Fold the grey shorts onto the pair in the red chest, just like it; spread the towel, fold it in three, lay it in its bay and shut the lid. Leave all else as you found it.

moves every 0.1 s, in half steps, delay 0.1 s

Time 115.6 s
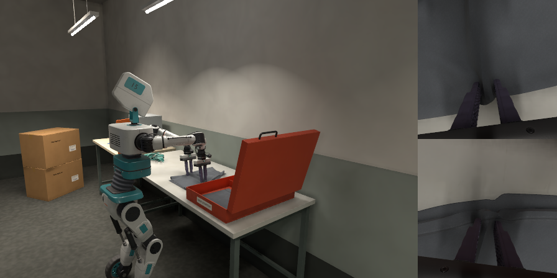C512 R493683732509599489421500439025e485588670 L463683771509599489421500439025e387594795

R500504498500500500493 L498504500500500500493
hold
hold
hold
R500504498500500500493 L500504500500500500492
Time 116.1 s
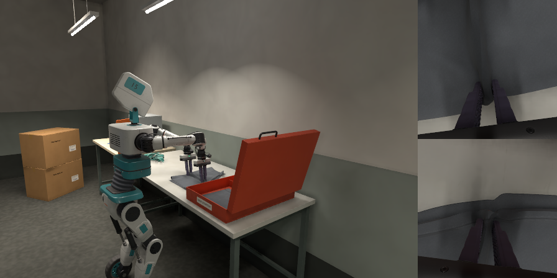C512 R493682732509599489421501439019e485588669 L463683771509599489421501439019e387594795

hold
L500504502
hold
R500506498498500502494 L500504502500500502493
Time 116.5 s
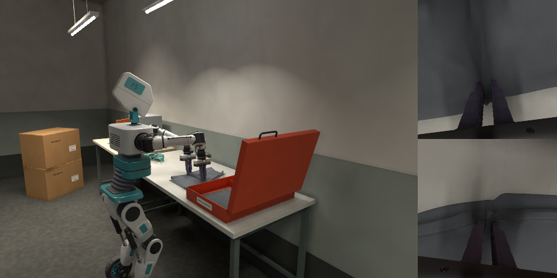C512 R493682732509599489421501439013e485588669 L463682771509599489421501439014e387594795

hold
R500506498500500500500 L500504502500500500500
hold
R500506498500500500495 L498504502500500500495
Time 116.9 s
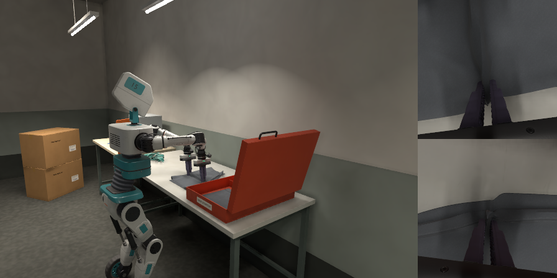C512 R493682732509599489421500439010e485588669 L463682771509599489420500439011e387594795

hold
R501508496498500500495 L500504502
R501508496498500500495
hold
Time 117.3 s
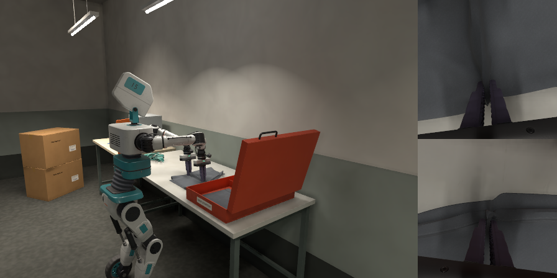C512 R493682732509599489421500439009e485588670 L463682771509599489420500439010e387594795

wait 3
R500500498 L500496502
R500492498 L500488502
R503482496 L500478502
R503474496 L500472502
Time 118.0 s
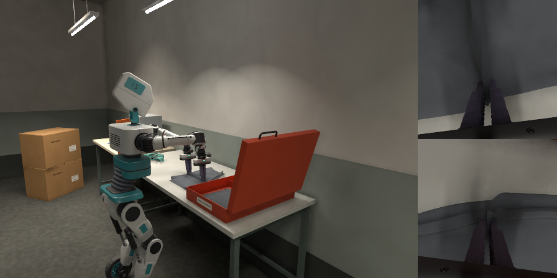C512 R493680732509599489421500439008e485586669 L463680771509599489421500439010e386592795

R502472498 L500468500
R500472498e500490498 L500468500e500474500
R500470500e499476496 L500470502
R500470498e499474496 L500470500
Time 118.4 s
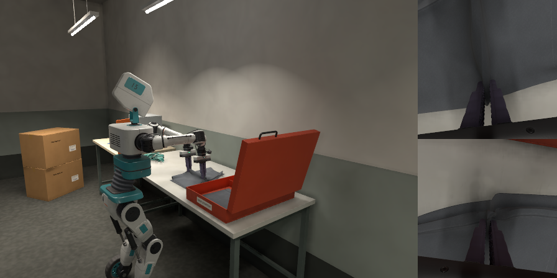C512 R493673732509599489421500439008e485583668 L463673771509599489421500439010e386587796

R500476500e499484496 L500476500
R500484500 L498484500
hold
L500496502
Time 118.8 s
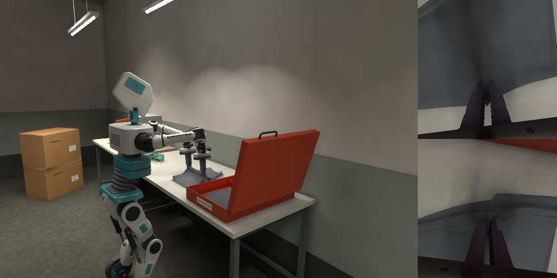C512 R493670732509599489421500439008e485580668 L462669771509599489421500439010e385585796

hold
L500500500
R500498498 L500498500
R500486498 L500486500
R502472498 L500472500
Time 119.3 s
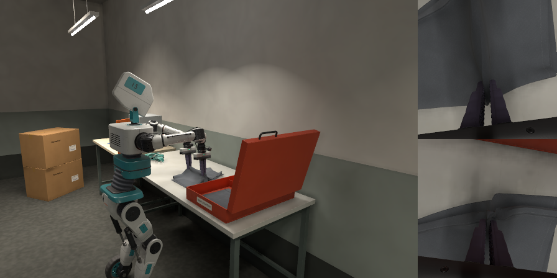C512 R493669732509599489421500439008e485580667 L463669771509599489421500439010e385585796

R500456500 L498456502
R500446500 L498446502
R500444498500500500500 L500444502
R500444498 L500444500
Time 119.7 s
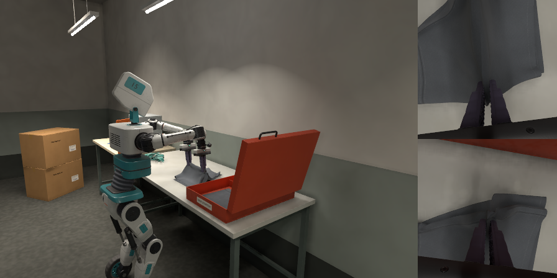C512 R493659732509599489421500439008e484575665 L463658771509599489421500439010e384579796

R500444500 L500444500
R500446500 L498446502
R500446500 L500446502
R500446500 L500446500
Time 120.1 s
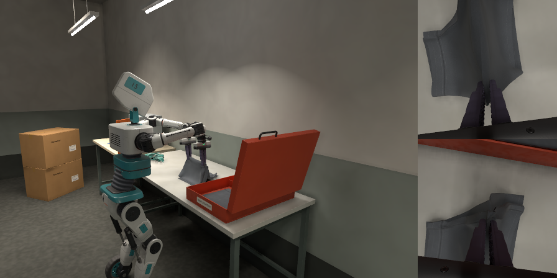C512 R493647732508599489421500439008e483569664 L462646771509599489421500439010e383574796

R500446498 L500446498
R500448498 L500448500
R502448500 L498448502
R500450500 L498448500
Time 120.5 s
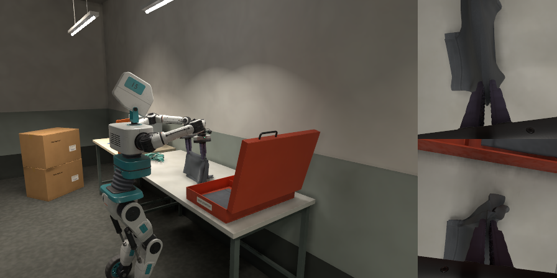C512 R493635731509599489421500439008e482565664 L463634771509599489421500439010e383568794

R500450498 L500450500
R500450498 L500450502
R500450500 L500450500
R500450500 L500450500
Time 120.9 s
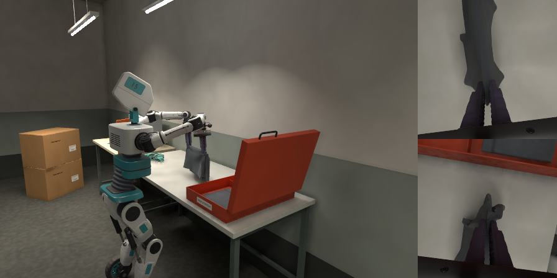C512 R493624731508599489421500439008e480560664 L463623771509599488421500439010e383564792

R498452502 L495452503
R493452505 L491452506
R486452508 L486452509
R482454511e482472517 L481452513
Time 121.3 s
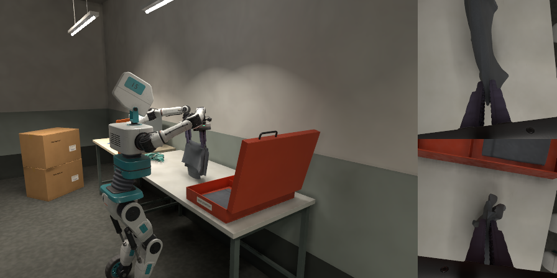C512 R492613732508599489421500439008e478556666 L461612772509599489421500439010e382559791

R479456514e476464518 L477454516
R476454518e471462521 L474454517
R472454519e471470523 L471454521
R470456519e469470523 L469456523
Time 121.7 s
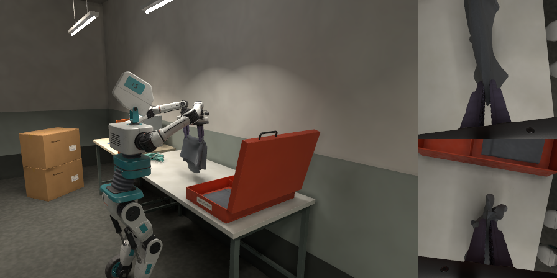C512 R486602736509599489421500439008e472548671 L456602775509599489421500439010e378555792

R470458521e465466524 L467456522
R470458521e466472526 L467458522
R474466517e471478521 L472466519
R481478513e475480515 L481476513
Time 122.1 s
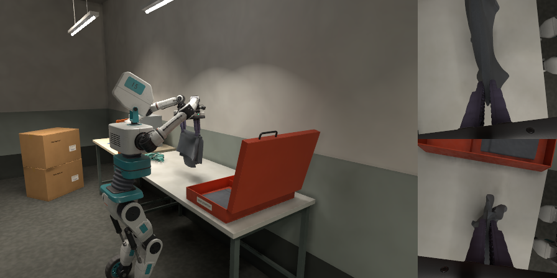C512 R479593741509599489421500439008e465542676 L449593780509599489421501439010e372552794

R491488506e484486507 L491488506
hold
hold
hold
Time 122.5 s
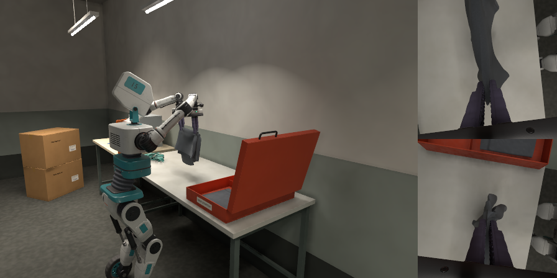C512 R478591742509599489421500439008e463540676 L448590781509599489421500439010e372551794

hold
hold
hold
hold
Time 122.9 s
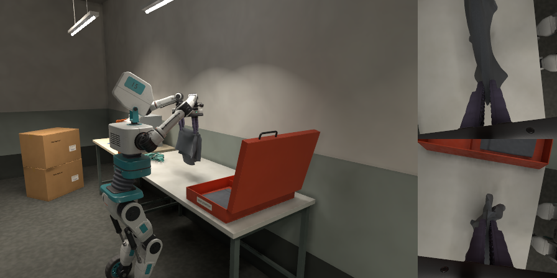C512 R478591742509599489421500439008e463541676 L448591781509599489421500439010e372551794

hold
hold
hold
hold
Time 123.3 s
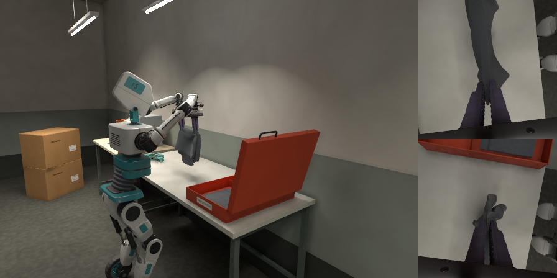C512 R478591742509599489421500439008e463541676 L448591781509599489421500439010e372551794

hold
hold
hold
hold
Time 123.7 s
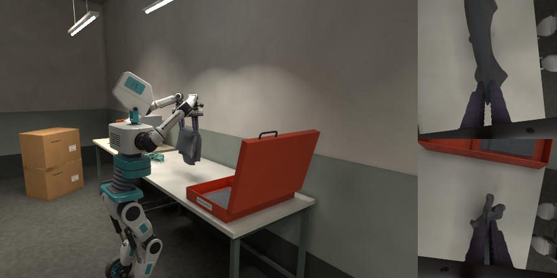C512 R478591742509599489421500439008e463541676 L448591781509599489421500439010e372551794

hold
hold
hold
hold
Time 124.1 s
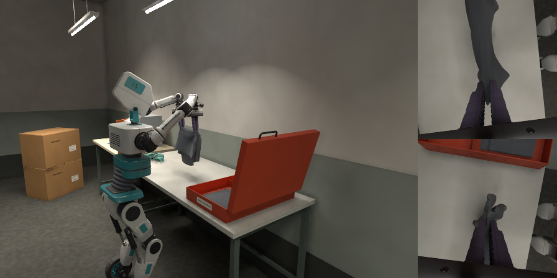C512 R478591742509599489421500439008e463541676 L448591781509599489421500439010e372551794

hold
hold
hold
hold
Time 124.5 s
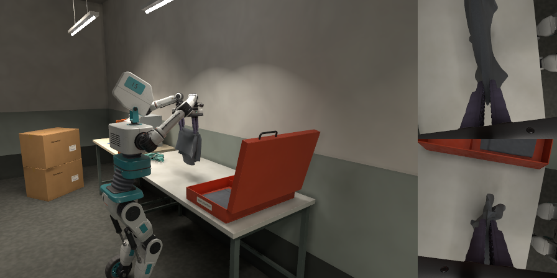C512 R478591742509599489421500439008e463541676 L448591781509599489421500439010e372551794

hold
hold
hold
hold
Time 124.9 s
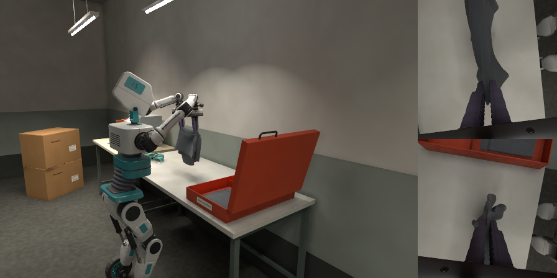C512 R478591742509599489421500439008e463541676 L448591781509599489421500439010e372551794

hold
hold
hold
hold
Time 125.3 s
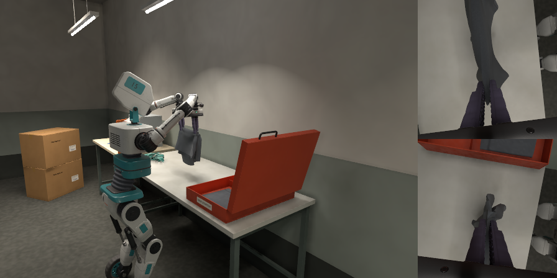C512 R478591742509599489421500439008e463541676 L448591781509599489421500439010e372551794

hold
hold
hold
hold
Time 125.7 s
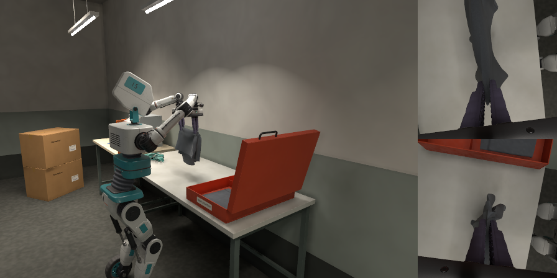C512 R478591742509599489421500439008e463541676 L448591781509599489421500439010e372551794

hold
hold
hold
hold
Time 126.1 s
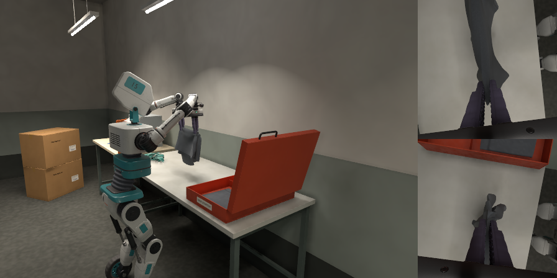C512 R478591742509599489421500439008e463541676 L448591781509599489421500439010e372551794

hold
hold
hold
hold
hold
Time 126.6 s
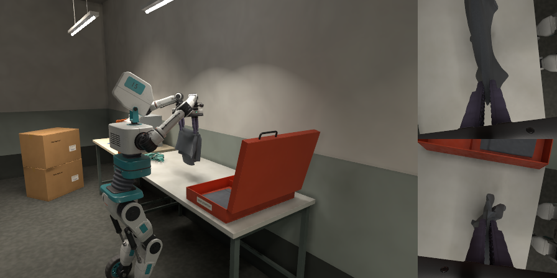C512 R478591742509599489421500439008e463541676 L448591781509599489421500439010e372551794

hold
hold
hold
hold
hold
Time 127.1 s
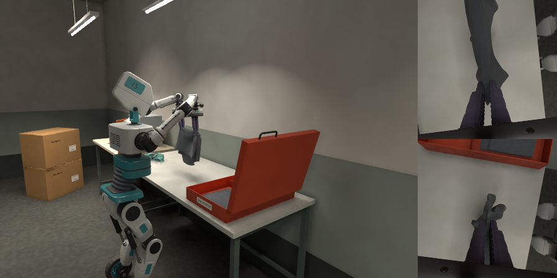C512 R478591742509599489421500439008e463541676 L448591781509599489421500439010e372551794

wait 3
B499500500
B494500500
B485500500
B475500500
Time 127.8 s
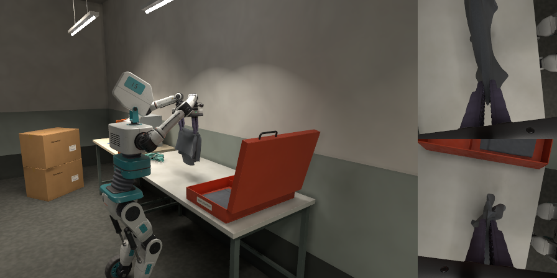C512 R477591741508599489421500439008e460541675 L447591780509599488421500439010e369551792

B466500500
B458500500
B451500499
B445500499
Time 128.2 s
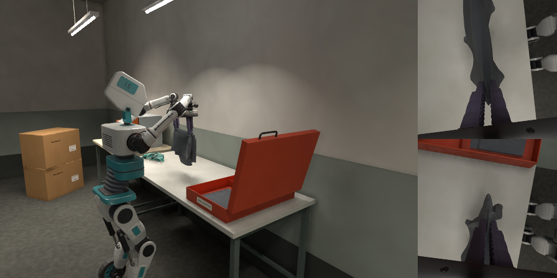C512 R464591730508599489421500439008e446541663 L434591770509599489421500439010e356551780

B441500500
B437500500
B434500500
B433500500
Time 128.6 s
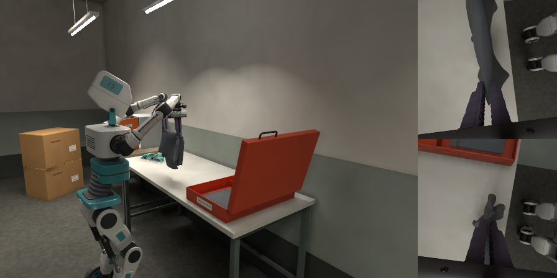C512 R443591713508599489420500439008e425541645 L413591752509599489420500439010e334551762

R500498498 B434500499
B435500499
B438500500
B442500500
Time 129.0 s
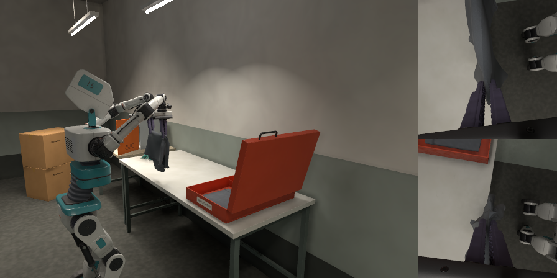C512 R420591693509599489420500439008e402541626 L390591733509599489420500440010e312551744

B447500500
B454500500
B461500499
B469500499
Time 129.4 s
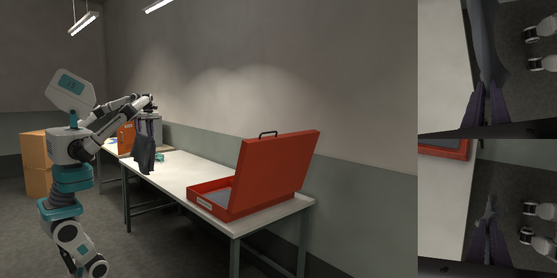C512 R403591679509599489420500439008e386541612 L373590718509599489420501440010e295551730

B478500500
B488500500
B496500499
B500500493
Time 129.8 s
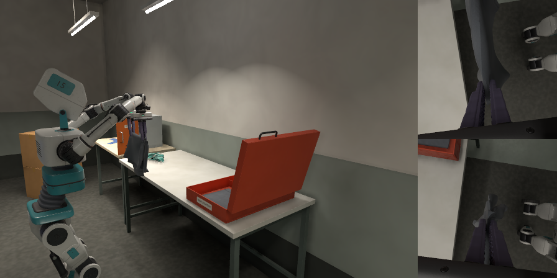C512 R396591673509599489420500440008e381540608 L366590713509599489420501440010e291551726

B500500483
B500500471
B500500461
R503500496 L502498498 B500500452
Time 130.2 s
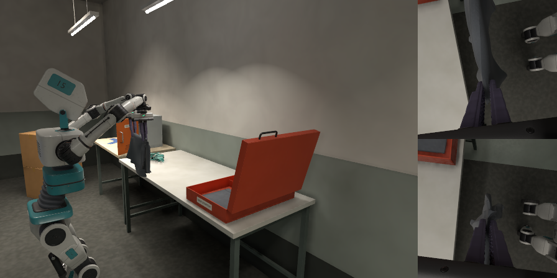C512 R400591666508599488417500445008e380541600 L373591707508599488416500445010e300551725

B499500444
B499500438
R499498496 L498498498 B500500432
B500500427
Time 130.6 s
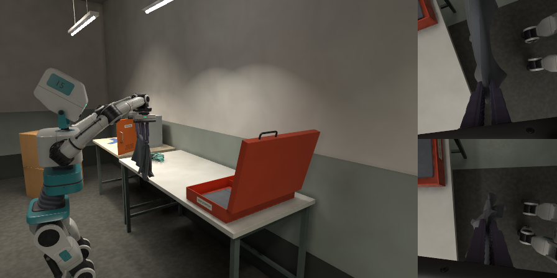C512 R407591643506599487408500461008e375541581 L388590689506599487408500461010e320551719

B500500424
B500500424
B500500424
B500500426
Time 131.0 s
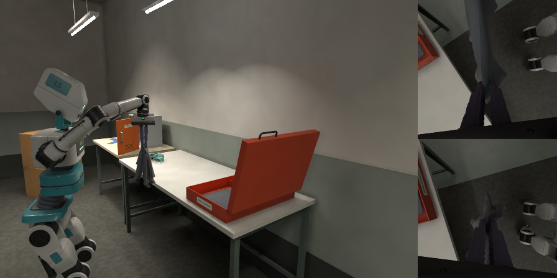C512 R410591612502599487401500483007e364541559 L402590661502599486401500484010e343551706

B500500430
B500500435
B500500441
B500500449
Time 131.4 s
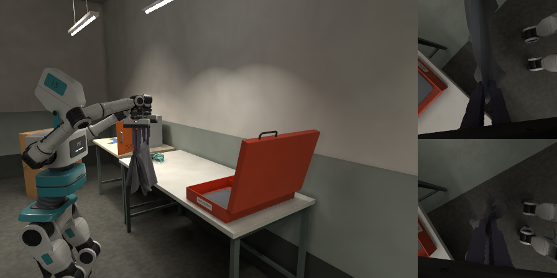C512 R406591585500599486400500505007e351540543 L409590635499599486400500505010e361551692

B500500458
R500500502 B500500467
B500500477
L499500504 B500500488
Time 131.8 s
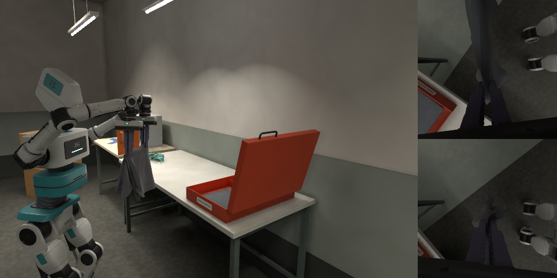C512 R401591570498599486401500517007e342541536 L410590619498599486402500517010e368551683

R502498502 L499498504 B502500498
B509500505
L502500502 B519500509
B530500513
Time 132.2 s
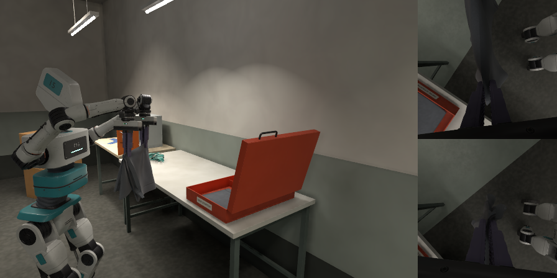C512 R402591570498599486402500518007e344541537 L411590618498599486402501518010e370551683

B539501516
R502500500 B546501520
L502500502 B553501523
B558501526
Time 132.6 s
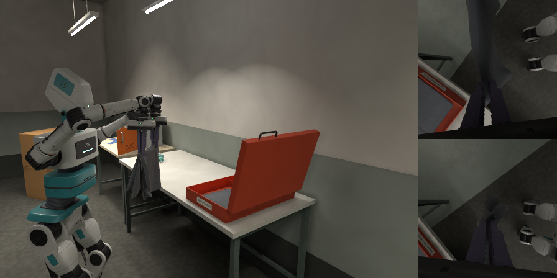C512 R424591575499599486401500512007e372541539 L430590624499599486401500512010e387551687

B562502527
B565502529
R500500502 B566502529
B566502529
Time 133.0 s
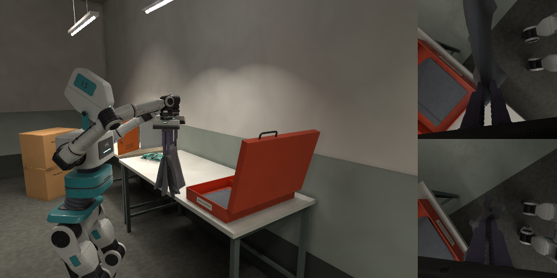C512 R456591585500599486400500503007e407541545 L457590634500599485400500503010e409551693

B563502528
B560501527
L498498502 B555501524
B548501521
